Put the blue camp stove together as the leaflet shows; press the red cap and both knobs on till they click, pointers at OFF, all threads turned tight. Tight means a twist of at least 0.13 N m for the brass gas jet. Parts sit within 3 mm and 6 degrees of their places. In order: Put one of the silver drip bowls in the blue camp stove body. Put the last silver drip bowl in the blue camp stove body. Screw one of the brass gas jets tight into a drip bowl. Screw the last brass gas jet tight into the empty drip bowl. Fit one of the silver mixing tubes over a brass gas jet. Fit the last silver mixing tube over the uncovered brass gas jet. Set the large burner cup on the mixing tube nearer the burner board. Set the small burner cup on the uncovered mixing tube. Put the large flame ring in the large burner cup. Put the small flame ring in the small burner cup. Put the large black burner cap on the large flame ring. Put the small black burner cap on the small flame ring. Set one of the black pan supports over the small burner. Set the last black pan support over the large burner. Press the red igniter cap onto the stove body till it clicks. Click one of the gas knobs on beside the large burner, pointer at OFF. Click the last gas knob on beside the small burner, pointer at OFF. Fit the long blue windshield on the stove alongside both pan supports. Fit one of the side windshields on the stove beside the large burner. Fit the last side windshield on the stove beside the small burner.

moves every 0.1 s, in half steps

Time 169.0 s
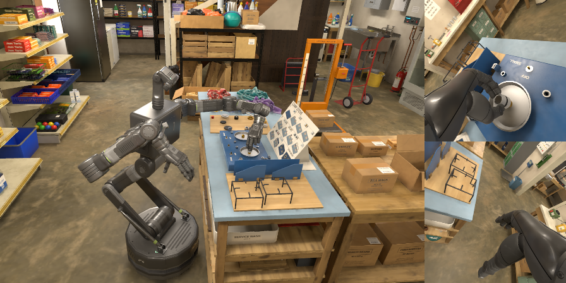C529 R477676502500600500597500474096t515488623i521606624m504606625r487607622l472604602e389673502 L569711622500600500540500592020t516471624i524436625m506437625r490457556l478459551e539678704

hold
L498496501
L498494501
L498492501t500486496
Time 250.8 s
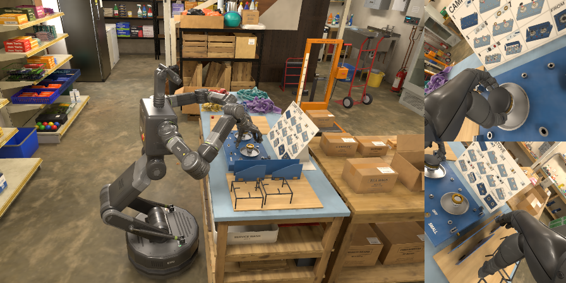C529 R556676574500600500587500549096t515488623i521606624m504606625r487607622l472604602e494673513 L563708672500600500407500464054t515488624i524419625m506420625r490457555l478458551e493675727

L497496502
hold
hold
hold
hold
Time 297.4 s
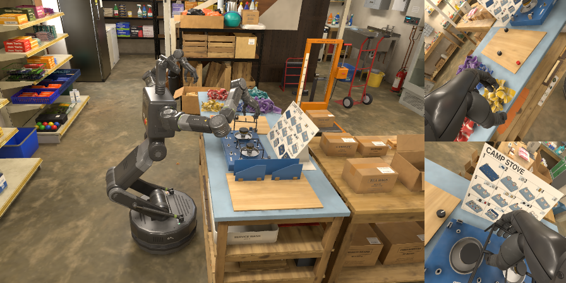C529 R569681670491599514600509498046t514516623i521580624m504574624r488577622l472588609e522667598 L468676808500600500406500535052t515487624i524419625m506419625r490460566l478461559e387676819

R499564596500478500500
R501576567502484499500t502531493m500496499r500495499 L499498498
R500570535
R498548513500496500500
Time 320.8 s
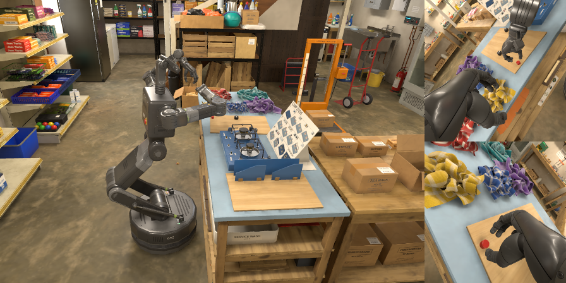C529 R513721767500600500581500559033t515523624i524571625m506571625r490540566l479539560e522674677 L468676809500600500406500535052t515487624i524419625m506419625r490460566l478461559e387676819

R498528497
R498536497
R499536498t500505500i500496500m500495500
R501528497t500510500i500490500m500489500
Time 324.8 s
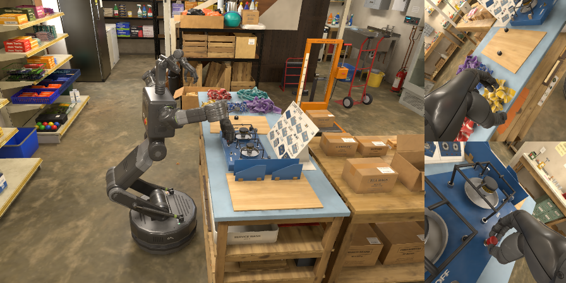C529 R538716645500600500536500407012t515533623i523561625m505560624r490543556l478542551e514647596 L468676809500600500406500535052t515487624i524419625m506419625r490460566l478461559e387676819

hold
hold
R502500499
hold
R502500499
R502500499
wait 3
R502500499
R502502499
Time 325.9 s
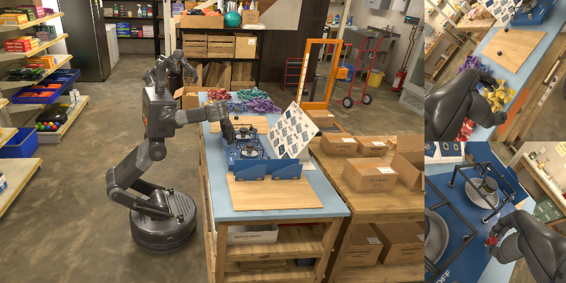C529 R539716645500600500536500407012t515533623i523561625m505560624r490543556l478542551e514647596 L468676808500600500406500535052t515487624i524419625m506419625r490460566l478461559e387676819

R502506499
R501510497
R501512497
R499512498
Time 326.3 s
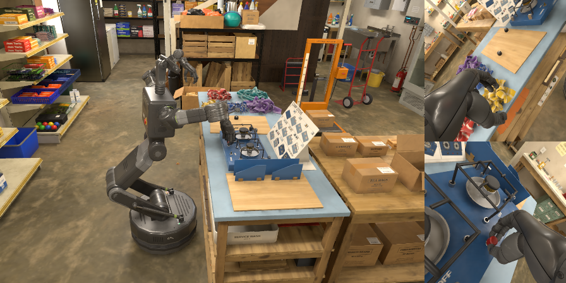C529 R539718645500600500536500407012t515533623i523561625m505560624r490543556l478542551e515647596 L468676809500600500406500535052t515487624i524419625m506419625r490460566l478461559e387676819

R499512498
R500512500
hold
hold
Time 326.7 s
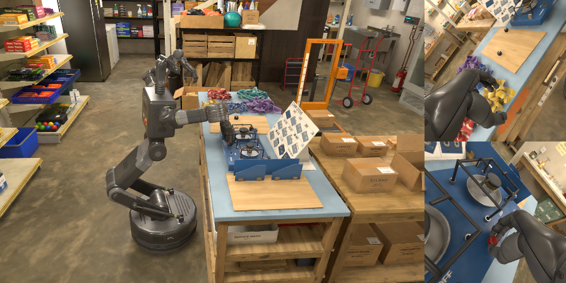C529 R539720646500600500536500407012t514533623i523561625m505560624r490543556l478542551e516648597 L468676808500600500406500535052t515487624i524419625m506419625r490460566l478461559e387676819

hold
R502506499
R501508497
R501510497
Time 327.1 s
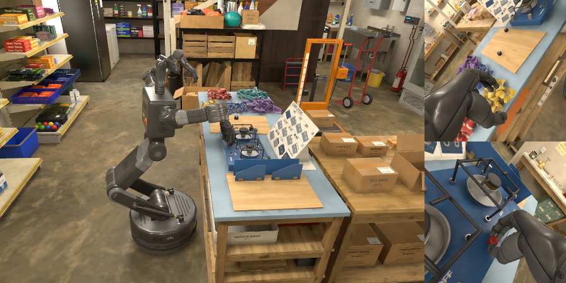C529 R539720646500600500536500407012t514533623i523560625m505560624r490543556l478542551e516648597 L468676809500600500406500535052t515487624i524419625m506419625r490460566l478461559e387676819

R501512497t502523491m501490496
R501516497
R502516499
R503500498500500500500
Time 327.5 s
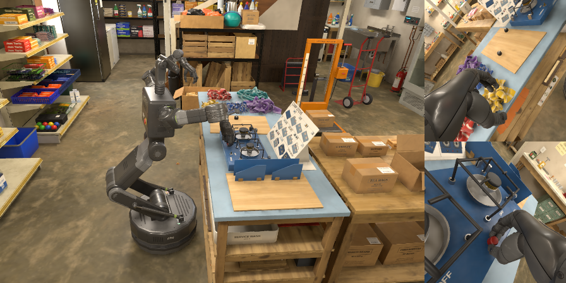C529 R539720645501600500536499407012t514533623i523560624m506560624r490543556l478542551e516649597 L467676808500600500406500535052t515487624i524419625m506419625r490460566l478461559e387676819

R502500499
hold
hold
hold
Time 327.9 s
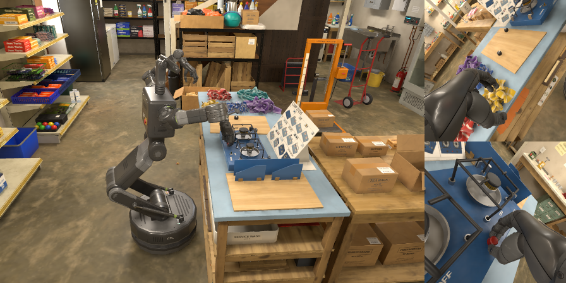C529 R539720645501600500536499407012t514533623i523560624m507560625r490543556l478542551e516648597 L468676808500600500406500535052t515487624i524419625m506419625r490460566l478461559e387676819

hold
R503498501501500502500
R503492501
Rt504523491
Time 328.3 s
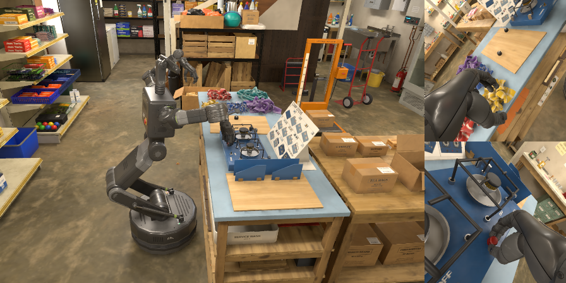C529 R539720645500600500536500407012t513533623i523560624m507560625r490543556l478542551e516648597 L468676808500600500406500535052t515487624i524419625m506419625r490460566l478461559e387676819

hold
hold
R500498500500500500500
hold
hold
hold
R500498500
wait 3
Rt503517495i499490497m499492497 L514506492t500496500i500504500m500503500
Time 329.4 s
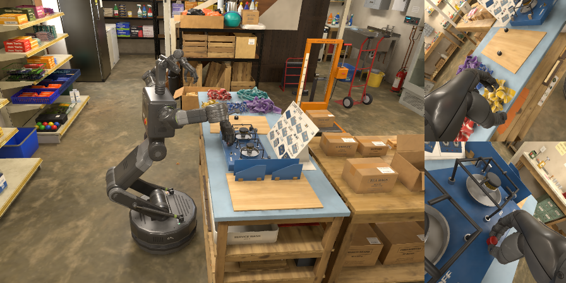C529 R538720645500600500536500407012t514533623i523561625m507560625r490543556l478542551e516648597 L468676808500600500406500535052t515487624i524419625m506419625r490460566l478461559e387676819

Rt501505499i500497499m500498499 L535514484t501497500i499502500m500501500
Rt500499500i500501500m500501500 L566526470500502500500t501491500i499504500m500504500r500500498l500500499
R502500499t500499500i499501500 L589536458t500499500i500501500m500500501r499500500l501500500
Rt500498500i499501500m500501500 L605544449500504500500t500494500i500504500m500504500r500500499l500500499
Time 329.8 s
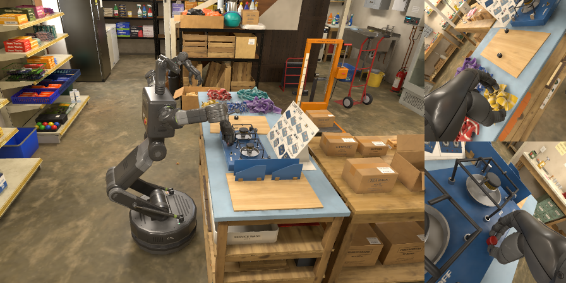C529 R538720645500600500536500407016t514532624i523563625m506562625r490543556l478542551e516648597 L479681803500600500407500535043t515481624i523423625m506422625r490460565l479461559e394674821

R501498497t500498500i499502500m500502500 L611546448t500502500i501500500m500501500r500500501l500500501
R502490499t500496500i500504500m500504500 L614548446500504500500t500502500
R502482499m500504499 L614548446499504498500i500499500
R502474499i500501500m500504500r500499501l500499501 L613546447501504497500e599496499
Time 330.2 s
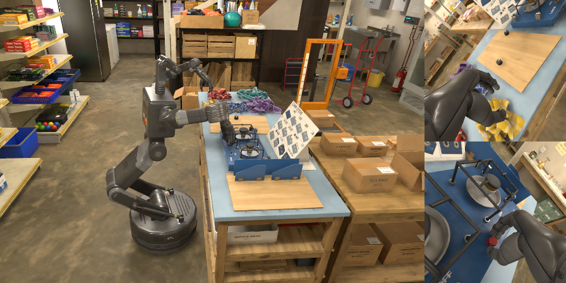C529 R539718646500600500536500407023t514528624i523566625m506566625r490543556l478542551e515648597 L501691793499600500408499538044t515483624i524423625m506423625r490460566l478461560e413674823

R500468496i500501500m500502500r500499502l500500503 L611546448501504497500
R502456476500494500500t501499500i501501500r500498506l500499504 L612546445501504497500
R507442449500486500500r500499504l501498506 L612548445499504498500
R509434418502468499500t501499501r500498506l501498503 L612546445502504499500
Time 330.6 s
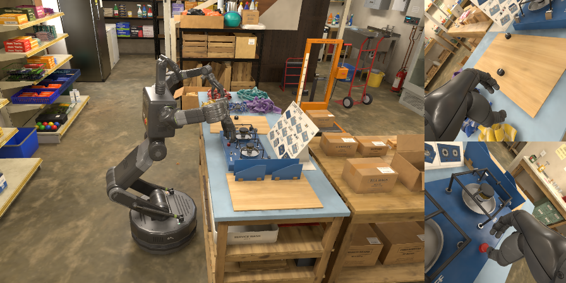C529 R540710641500600500540500408026t514527624i524567625m506568625r490541560l478541555e511647591 L524700783499600500409499541045t515483624i524423625m506423625r490460566l478461560e434674821

R504434393502452499500r500499505l500500502 L610544446502504499500
R492436381500438500500l500500502 L612544445501504497500e606510455
R478438385499430498500 L609546449e600510449
R464438398499428498500r500500501 L597546456501502497500e584512450
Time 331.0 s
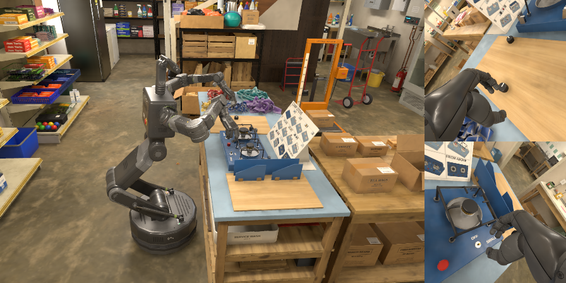C529 R539697620500600501571501430026t515526625i524567625m506568625r490540565l478540558e490663566 L546710772499600500410499544045t515483624i524423625m506423625r490460566l478461560e454676812

R452440408497432499500 L582544465
R436440417497434499500e418612468 L557540478501502497500
R417438424497432499500l501499501e407580474 L533538489
R405438431497434499500e407548481 L512524497
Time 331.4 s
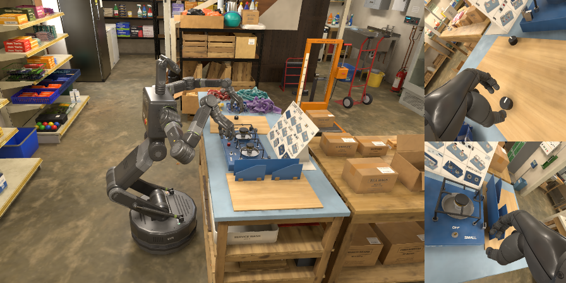C529 R529687603500600501594501467026t515526625i524567625m506568625r490540566l478540559e473686558 L558718766499600500411499545045t515483624i524423625m506423625r490460566l478461560e465680805

R395436437497440499500e405530482 L502510499
R409446454499456498500e420508487
R440468478498476501500e454498493
R469482491498488501500e477496497
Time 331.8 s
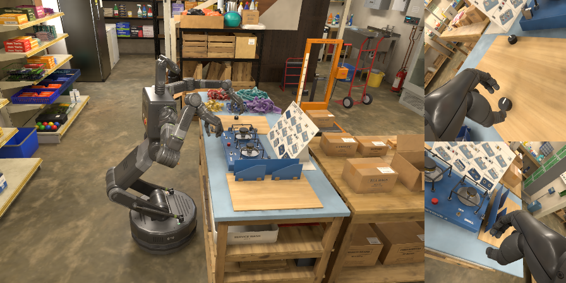C529 R512677594501600500600499498026t515526625i524567625m506568625r490540566l479539560e458689555 L559720766500600500411500545045t515483624i524423625m506423625r490460566l478461560e466681804

Re490496499
R498496501
hold
hold
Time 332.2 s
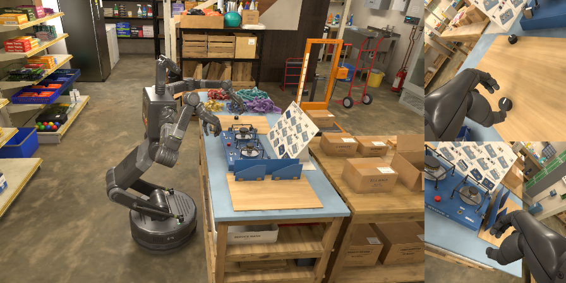C529 R510676593500600500600500500026t515526625i524567625m506568625r490540566l479539560e456689555 L559720766500600500411500545045t515483624i524423625m506423625r490460566l478461560e465681804

hold
hold
R498496504 L498498504
R497496507 L496498505
hold
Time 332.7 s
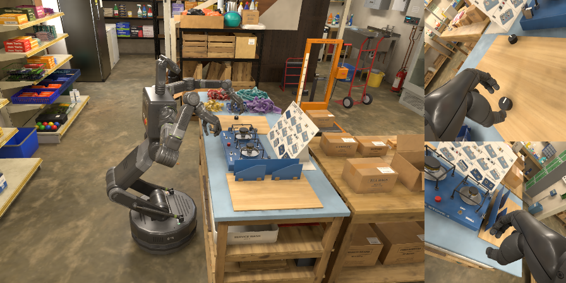C529 R510676593500600500600500500026t515526625i524567625m506568625r490540566l479539560e457689555 L559720766500600500411500545045t515483624i524423625m506423625r490460566l478461560e465681805

hold
hold
L500512504
L501526506
L501538506
